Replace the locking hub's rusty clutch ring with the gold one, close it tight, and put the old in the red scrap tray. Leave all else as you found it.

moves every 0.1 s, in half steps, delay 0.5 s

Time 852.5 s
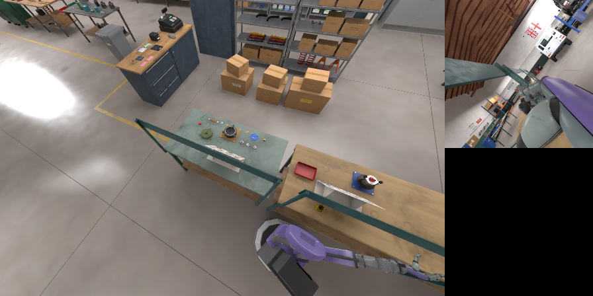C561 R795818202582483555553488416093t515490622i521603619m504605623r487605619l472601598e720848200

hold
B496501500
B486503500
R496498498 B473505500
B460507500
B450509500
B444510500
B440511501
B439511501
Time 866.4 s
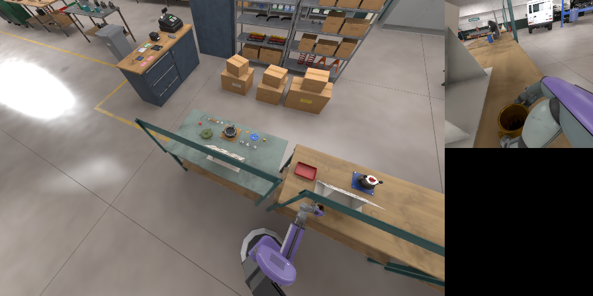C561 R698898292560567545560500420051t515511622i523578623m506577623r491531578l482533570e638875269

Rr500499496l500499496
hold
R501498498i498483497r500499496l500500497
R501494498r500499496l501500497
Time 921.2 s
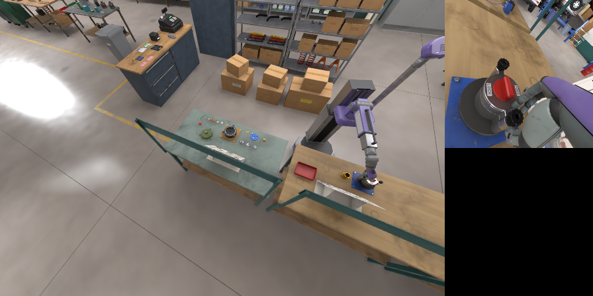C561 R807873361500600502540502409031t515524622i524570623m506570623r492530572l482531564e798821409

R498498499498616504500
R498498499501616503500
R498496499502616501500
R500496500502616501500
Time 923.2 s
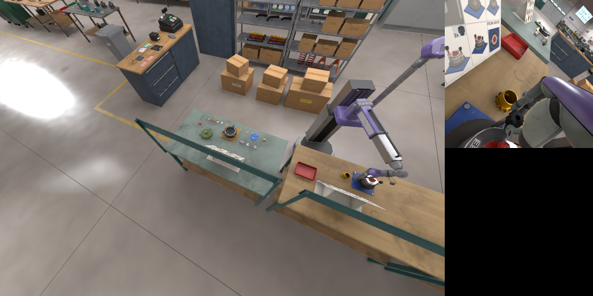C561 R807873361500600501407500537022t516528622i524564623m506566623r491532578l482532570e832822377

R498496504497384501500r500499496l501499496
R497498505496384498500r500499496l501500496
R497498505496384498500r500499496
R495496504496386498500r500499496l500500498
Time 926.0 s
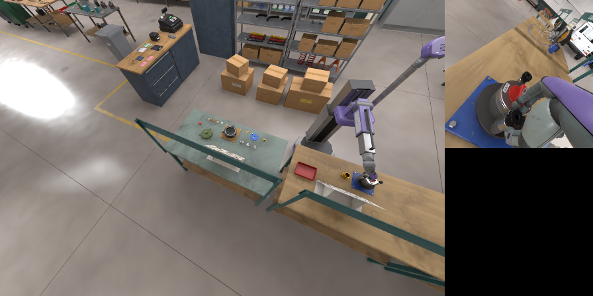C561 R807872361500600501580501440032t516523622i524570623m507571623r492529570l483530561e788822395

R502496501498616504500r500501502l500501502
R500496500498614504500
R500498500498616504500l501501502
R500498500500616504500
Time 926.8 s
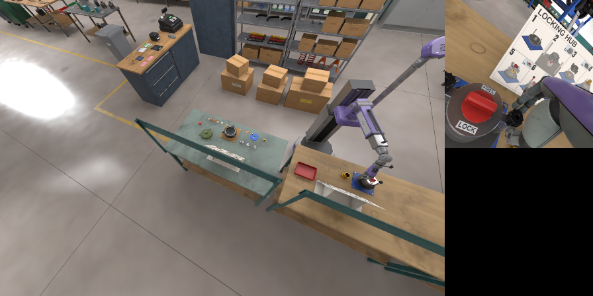C561 R807872361502600500434501425031t515525622i524570623m507571623r492531578l481532570e820821411

R500496500504606502500t500505500i500494500m500495500
R499496502502590501500t500505500
R499498502503556499500t500505500i500494500m500495500
Rt501504499m500498499
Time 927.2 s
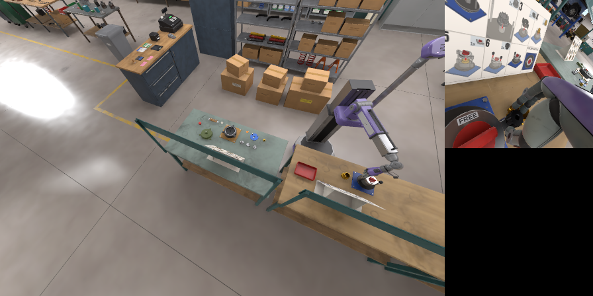C561 R807873361501600499400501499031t515525622i524570623m507571623r492531578l482532570e832822394

R498498504t502514495i498492498m499493497r500499497l501499498
Rt503523491i498487497m499488495r500499496l501499496
R499498502500494500500t504526489i497486496m499488495r500499496l502499496
R498496504500462500500t504526489i498485496m500488495r500499496l502499496
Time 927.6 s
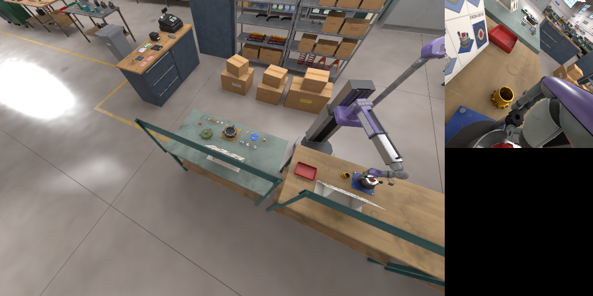C561 R808872361500600499423501564023t515528622i524566623m507567623r492531578l482532570e831822373

R498496504500426500500r500499496l502499496
R498496504500402500500t503523491i498486496m500490496r500499496l501499496
R498496504498390499500t503526489i497485496m500488496r500499496l501499496
R496496503498386499500r500499496
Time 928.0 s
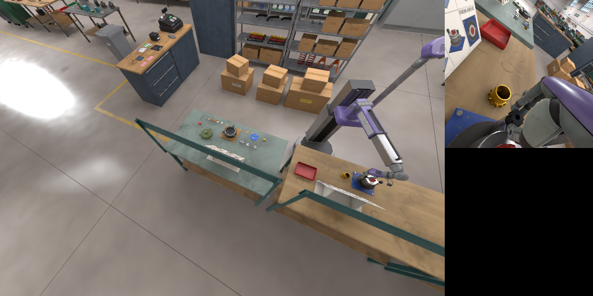C561 R808872361500600500425500566019t515530622i524564623m506564622r492531576l482531568e830822370

R499498502497384501500r500499496l500500498
R499498502497384501500m499489495r500499496l500501498
R498498504498384499500
R498498504498386499500r500500496l500501499
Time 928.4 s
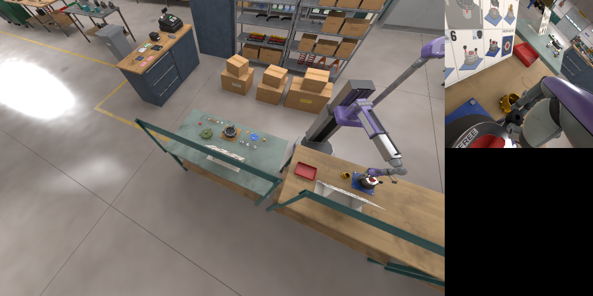C561 R808872361500600501402500518019t515530622i525564623m506564622r492529572l484530562e833822382

R496498503496386498500
R497498501496386498500
R497496501497386496500
R497496501499386497500r500501497l501500499
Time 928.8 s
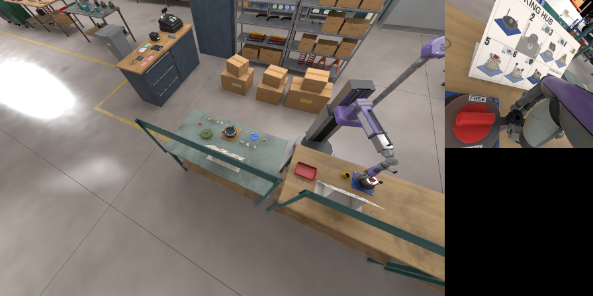C561 R808872361500600501421501439019t515530622i524564623m506564622r492528568l483530559e828821403

R497496501499384497500
R497496501499384497500
R497496501499384497500
R499496502500384496500
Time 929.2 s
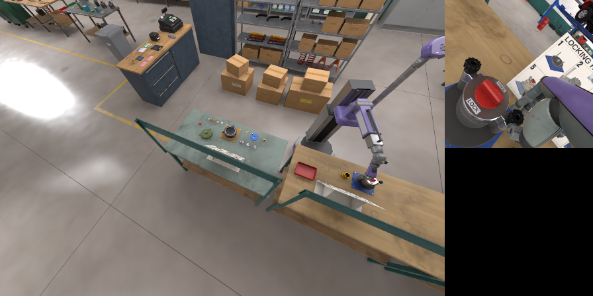C561 R808872361499600501482501402019t515530622i524564623m506564622r492528566l483531558e812821413

R500496500502384496500
R500496500502386496500
R499496502501386498500t502520493i498488497m500492497l500500501
R499496502501392498500t500507498i499496499m500497499r500500499l500500501
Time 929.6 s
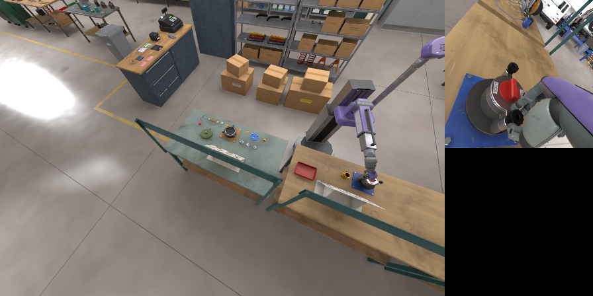C561 R807872361498600500568501427019t515530622i524564623m506564622r492529564l483531556e794821405

R499496502503408499500t500499500i500501500m500501500r500500501l501500500
R499496502503444499500r500500501l501500500
R499496502503488499500t500499500i500501500m500501500r500500499
R499498502502538501500m500501500r500500499
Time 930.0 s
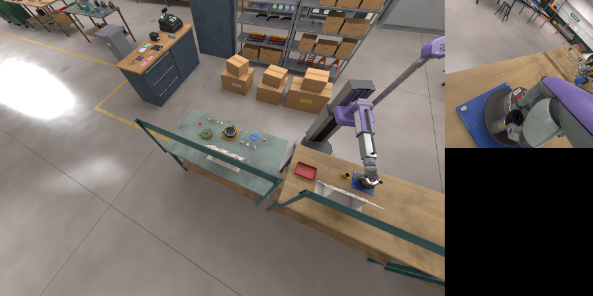C561 R807872361499600499600501501019t515530622i524564623m506564622r492529564l483531556e786821385

R499498502502574501500t499498500i500503500m500503500
R499498502500596500500t500496500i499506500m500506500r499500503l500500502
R499498502498610499500t500496500r499499505l499500508
R498498504498616499500t500498500i500502500m501502500r499501509l499500507
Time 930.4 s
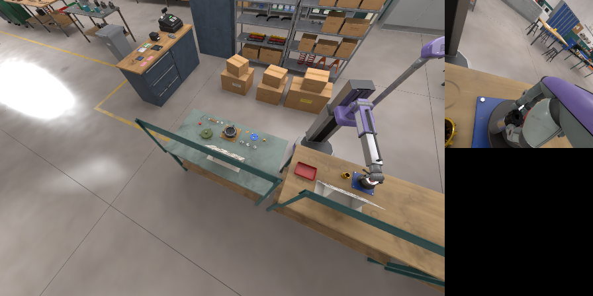C561 R807872361500600499586500551023t515528622i524566623m505566622r493529565l483531556e790821369

R500496504498618499500m501499500l499501510
R500496504498616499500i500499500
R501496503497616501500r500502504l500501505
R501498503497616501500r500501503
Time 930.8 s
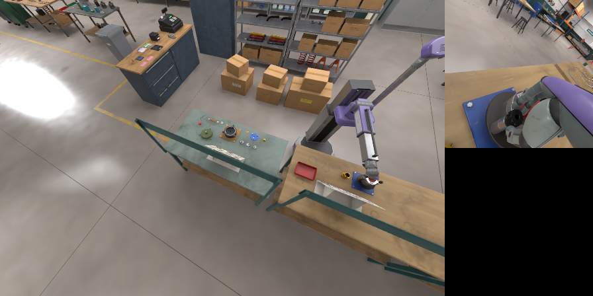C561 R807872361499600501600501509028t514526622i524569623m505569622r493529565l483531556e786821379

R501498503497616501500r500501503l501501502
R501498503497614501500l500501502
R500498500498614504500l500501502
R500498500498614504500
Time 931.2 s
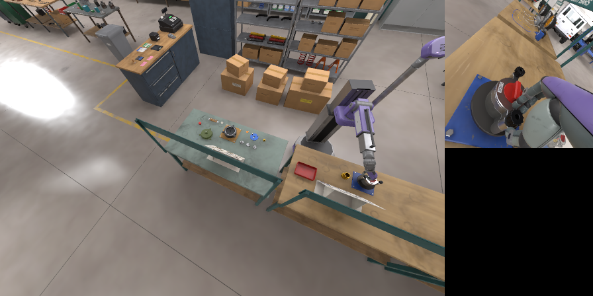C561 R807872361500600501567501425032t515524622i524571623m506570623r492530575l482531567e791821401

R501496498498616504500
R500496500498618504500
R500496500501618503500
R500498500501616503500
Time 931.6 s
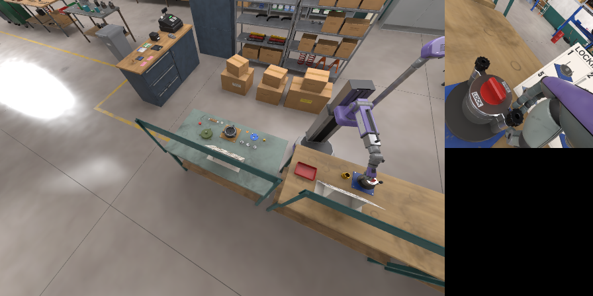C561 R807872361501600501490501400032t515524622i524571623m506570623r492531578l482532570e807821413

R498498499501616503500
R497498501501618503500
R500498500502616501500t500502500i500496500m500499500
R500498500503606499500t500505500i500493500m500496500
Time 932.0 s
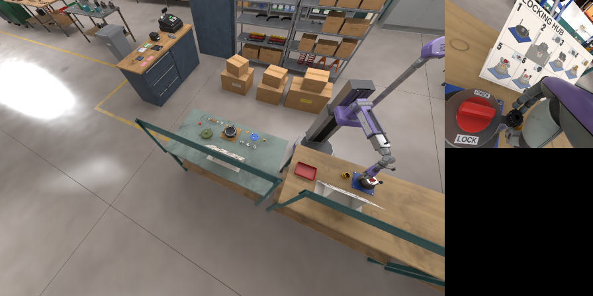C561 R807872361501600500420501440032t515524622i524571623m506570623r492531578l482532570e824821408

R497496501504592500500i500493499
R497496501504556500500t500505500i500493499m500496500
R499496502502522501500t501500500i500498500m500496500
Rt501501500i499500500m500501500
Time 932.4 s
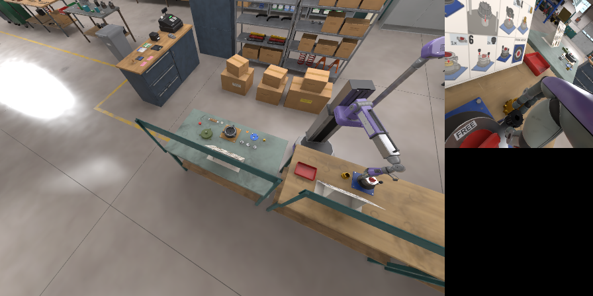C561 R807872361500600499402501519032t515524622i524571623m506570623r492531578l482532570e833821388

Rt502511497i499495499m500496499r500500498l501500499
Rt502521493i498489498m499492497r500499496l501499496
Rm499491497l502499496
R499498502500480500500t502520493i498488497m499490496r500499496l502499496
